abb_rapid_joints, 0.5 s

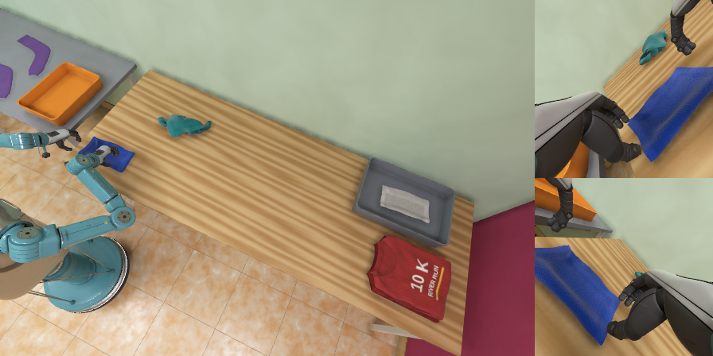R joints 63 30 -51 120 27 -94 52, 546 -108 93, 13 2 -99, 98 15 14, 42, tips 15 19 125, 21 75 125, 4 75 126. L joints 70 33 -61 123 29 -94 64, 534 106 93, 13 -2 -99, -99 9 -14, 42, tips 15 -18 125, 21 -75 125, 4 -75 126. Torso joints 211. Base. Camera 232 -999 1296, 43 12 -90, 42 -90 8
T_ROB_R: MoveAbsJ [62.6,30.1,-51.0,120.2,26.7,-93.6,51.5], vmax, fine, tool0;
T_ROB_R: g_MoveTo 41.6;
T_ROB_R: Set_thumb [15.2,18.6,124.7];
T_ROB_R: Set_index [21.2,74.9,125.2];
T_ROB_R: Set_middle [4.0,75.4,125.7];
T_ROB_L: MoveAbsJ [70.2,33.5,-61.2,122.7,29.0,-94.3,63.9], vmax, fine, tool0;
T_ROB_L: g_MoveTo 41.9;
T_ROB_L: Set_thumb [15.2,-18.2,124.6];
T_ROB_L: Set_index [21.0,-75.4,125.3];
T_ROB_L: Set_middle [4.0,-74.9,125.5];
Set_torso [211.2];
Set_base [0.0,0.0,0.0];

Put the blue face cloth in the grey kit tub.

T_ROB_R: MoveAbsJ [61.0,31.4,-51.2,121.4,26.2,-92.3,51.5], vmax, fine, tool0;
T_ROB_R: g_MoveTo 41.4;
T_ROB_R: Set_thumb [15.1,18.7,124.7];
T_ROB_R: Set_index [21.2,74.8,125.2];
T_ROB_R: Set_middle [4.0,76.0,125.5];
T_ROB_L: MoveAbsJ [69.0,33.2,-62.2,123.5,27.4,-94.4,64.8], vmax, fine, tool0;
T_ROB_L: Set_thumb [15.0,-17.8,124.4];
T_ROB_L: Set_index [20.8,-75.7,125.3];
T_ROB_L: Set_middle [4.1,-75.0,125.5];
Set_base [0.0,-0.2,0.0];
